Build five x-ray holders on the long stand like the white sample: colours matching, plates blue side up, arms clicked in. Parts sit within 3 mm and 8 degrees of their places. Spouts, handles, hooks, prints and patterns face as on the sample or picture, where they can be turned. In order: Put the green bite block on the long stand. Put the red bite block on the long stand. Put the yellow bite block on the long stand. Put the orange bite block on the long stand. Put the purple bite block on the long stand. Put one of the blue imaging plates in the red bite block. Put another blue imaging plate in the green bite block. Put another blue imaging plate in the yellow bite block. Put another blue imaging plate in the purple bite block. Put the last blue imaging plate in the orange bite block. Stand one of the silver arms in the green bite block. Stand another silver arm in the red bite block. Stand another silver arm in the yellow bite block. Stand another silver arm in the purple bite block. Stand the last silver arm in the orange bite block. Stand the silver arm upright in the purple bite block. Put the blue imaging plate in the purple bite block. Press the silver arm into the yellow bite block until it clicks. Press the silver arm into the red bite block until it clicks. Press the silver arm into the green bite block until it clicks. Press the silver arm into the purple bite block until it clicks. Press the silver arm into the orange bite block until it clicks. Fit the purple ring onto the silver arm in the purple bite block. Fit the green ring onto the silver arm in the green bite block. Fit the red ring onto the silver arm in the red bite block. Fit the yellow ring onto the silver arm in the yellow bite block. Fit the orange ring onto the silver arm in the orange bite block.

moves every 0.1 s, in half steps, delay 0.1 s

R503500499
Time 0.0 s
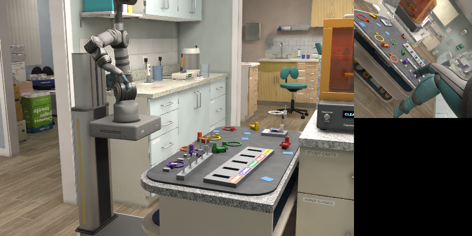C511 R435554670500600500592500462080t513490603i518589604m503590605e425501753

Rm500499500
Ri498500500m500484499
Ri496500500m500463488
Ri496500500m501452468
Ri497500500m502462463
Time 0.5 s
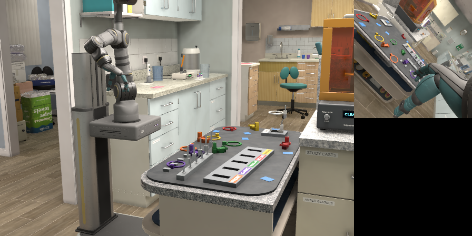C511 R435554670500600500592500462069t513490603i515589604m504555594e425501753

Rm502482471
hold
Rm500498494
Rm500500496
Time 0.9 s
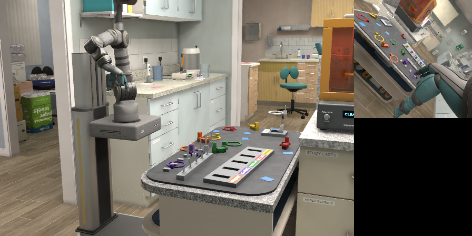C511 R435554670500600500592500462060t513490603i513589604m505537566e425501753

R500506500
R500518500e500518500
R501534498e500536500
R503542499e500548500
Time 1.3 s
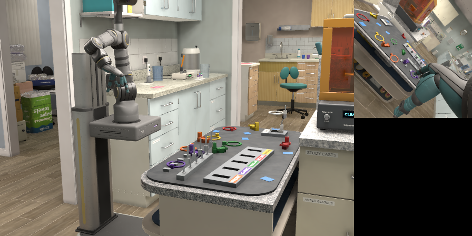C511 R434556670500600500592500462061t513489603i513589604m505537563e425502753

R503536499e500540500
hold
hold
hold
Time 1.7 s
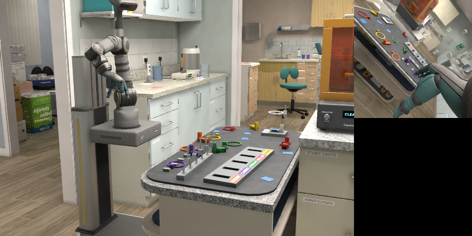C511 R435562670500600500592500462061t513489603i513589604m505537563e425509753

B501500500
B508499499
B521497498
B536495498
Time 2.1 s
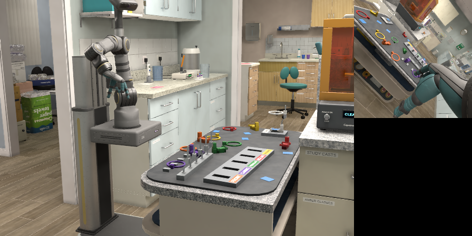C511 R437562669501600500592499461061t513489603i513589604m505537563e429509751

B547493497
B555492496
B558491495
B557492496
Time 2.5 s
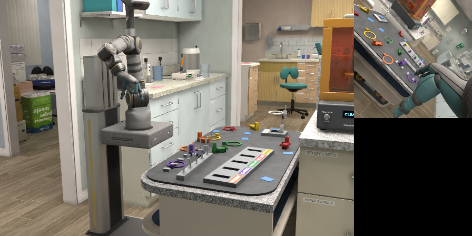C511 R456562656500600500592500460061t513489603i513589604m505537563e448509740

B551493496
B542494497
B529496498
B514498499
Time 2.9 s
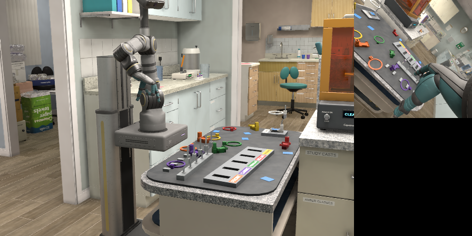C511 R471562646500600500591500460061t513489603i513589604m505537563e463509730

hold
hold
hold
hold
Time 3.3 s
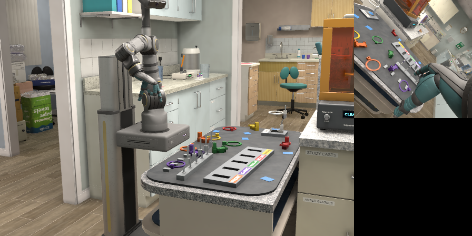C511 R471562646500600500591500459061t513489603i513589604m505537563e464509730

R525508501500494500500t500502500i500499500
R551518505500486500500t500505501i499496501
R585532510500476500500t500505501i499495501
R607542513500468500500t500506502i500494502
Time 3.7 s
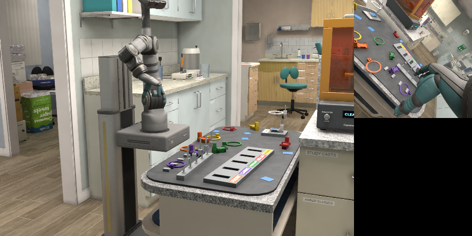C511 R479565647500600500594500466055t513493604i513586605m505537563e464509730

R621550515500464500500t500510502i500490502m500500498
R625554516500464500500t500504501i500496501m500500499
R623558516500464500500t500508501i500492501m500500498
R620564517500466500500t500513501i500488501m500500497
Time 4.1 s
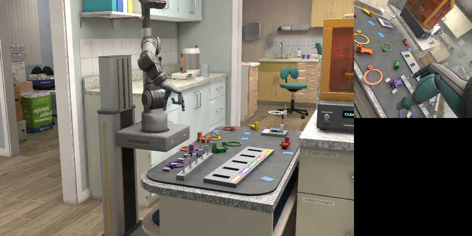C511 R501574650500600500599500488045t513500606i513578606m505537562e469509725

R617570516500466500500t501516501i501485501
R615572515500466500500t500510500i500490500m500500497
R613576513500466500500t500487498i500513498m500500503
R611578514501468498500
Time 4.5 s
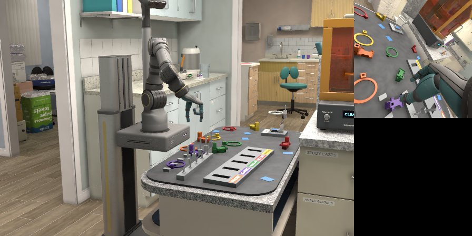C511 R519586652499600500600501507025t513513607i513565607m505537558e476510719

R607580513501470498500i500515498
R601576513499472497500
R581564511498476499500
R558546508498482499500
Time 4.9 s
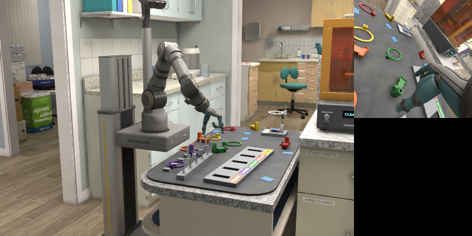C511 R540601655500600500596500528050t513497605i513582605m505537562e490517708

R532526504
hold
hold
hold
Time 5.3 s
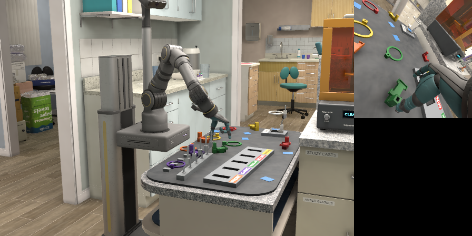C511 R544605656500600500595500532050t513496605i513582605m505537562e493519707

hold
hold
R498498499
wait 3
R498516499
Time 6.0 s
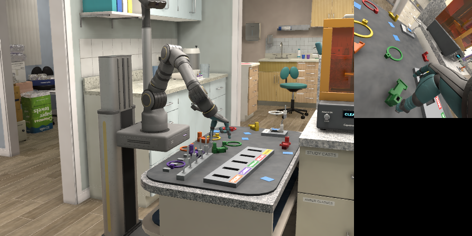C511 R544605656500600500595500532050t513496605i513582605m505537562e493519707

R496534501502498501500
R496546501
R497546501
R500538500
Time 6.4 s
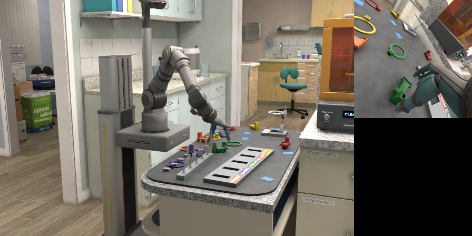C511 R543611656500600501595500533050t513496605i513582605m505537562e494521704

R498530499
R498518499
hold
hold
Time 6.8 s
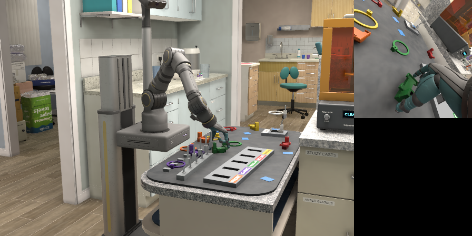C511 R543615656500600500595500533050t513496605i513582605m505537562e495523702

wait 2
Rt500502500i500497500
Rt500505500i500495500
Ri500495500
Rt500504500i500495500
Rt500504500i500496500
Rt500504500
Rt500502500i500497500
Rt500508500i500491500m500500498
Rt500514500i501484500m500500497
Rt500516500i501483499
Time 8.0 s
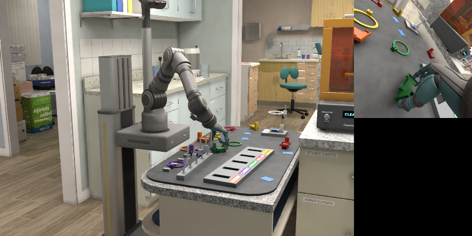C511 R543615656500600500595500533039t513503605i513573605m505537561e495523702

R501498498t500517499i501482499m500500497
R501486498t501517499m500500497
R502472492500504500500i501483499
R510460476500512500500t501516500i501484499m500500497
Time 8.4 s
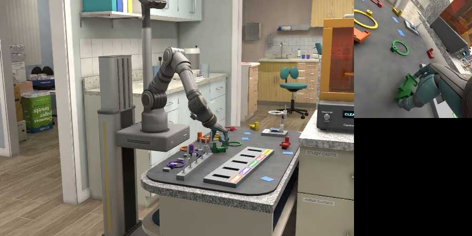C511 R543613655500600500595500532038t513504605i513573605m505537557e495522703

R516454457500522500500t501514500i501485499
R520448435500532500500t500513500i501486499m500500498
R524444424500540500500m500500498
R526444416498544499500m500500498
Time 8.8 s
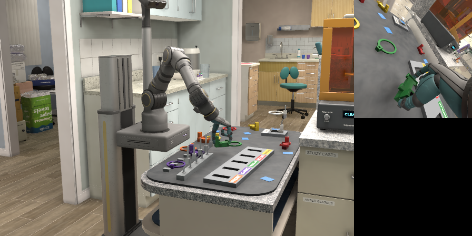C511 R546606647500600501598500518039t513504605i513573605m505537555e495522703

R529450415498544499500
R529476415498544499500
R529504415501544498500
R527528414501544498500
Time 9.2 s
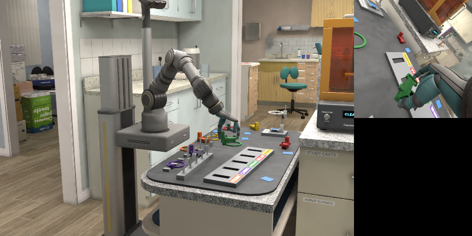C511 R552599630500600501599500487039t513504605i513573605m505537553e498527699

R526538416498544499500
R526540418498542499500
R526538424498538499500
R519532439498532499500
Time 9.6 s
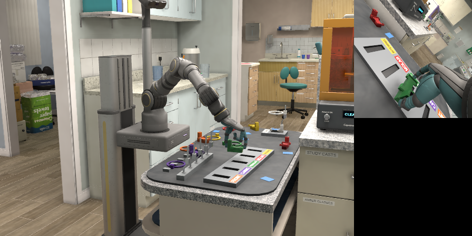C511 R556605615500600501592500462039t513504605i513573605m505537553e504537692

R514524456498524499500
R508512475
hold
hold
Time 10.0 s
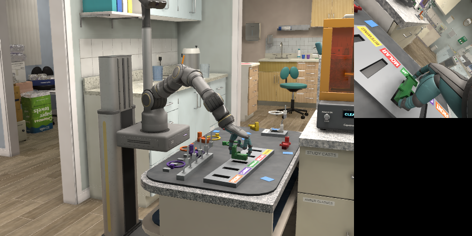C511 R558609609500600500588500452039t513504605i513573605m505537553e506542689

hold
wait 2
R499508502501502498500
R499516504501502496500
R499524502
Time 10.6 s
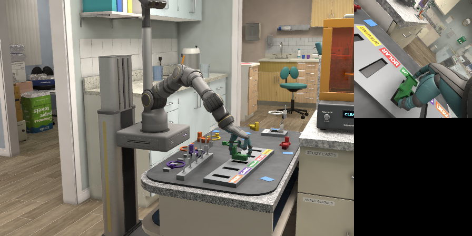C511 R558610610501600501587499451039t513504605i513573605m505537553e506542689

R502522501
R500516500
R500508500
hold
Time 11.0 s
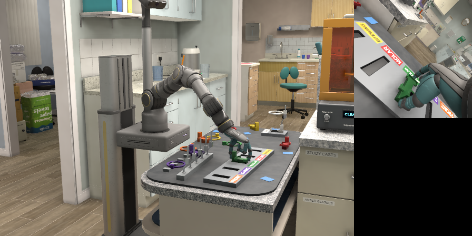C511 R558613610502600501587498451039t512504605i513573605m505537553e506543689

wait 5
R501500503
hold
hold
hold
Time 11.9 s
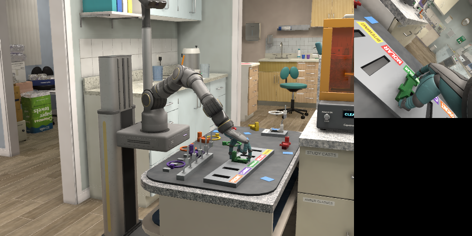C511 R558613610502600501587498451039t512504605i512573605m505537553e506543689

Rt502510500i501490500m500501499
Rt500503500i500497500m500500499
Rt500499500i500501500m500499500
Rt500499500i500501500m500499501
Rt500498500i500502500m500500501
Rt500498500i500502500
Rt500494500i500507500m500500501
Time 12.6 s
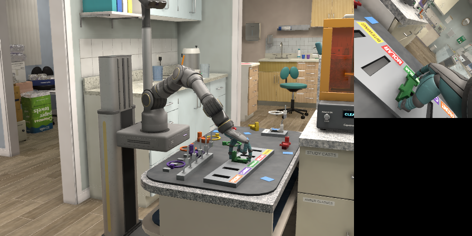C511 R558613610502600501587498452042t512501604i512575605m505537554e506543689

Rt501495500m500499505
Rt501497500m500499506
Rm500499506
R500496500m500501504
